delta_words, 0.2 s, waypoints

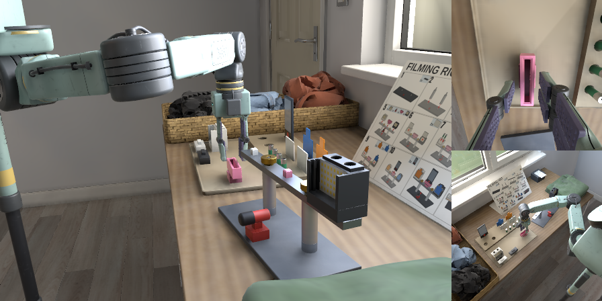R 3 301 972, 0 100 0, 99 0 16, 35. Base. Camera 376, -1 29 96, 100 5 0

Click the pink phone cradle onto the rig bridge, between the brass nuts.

R right 1 down 23 tipaway 0 B500500500
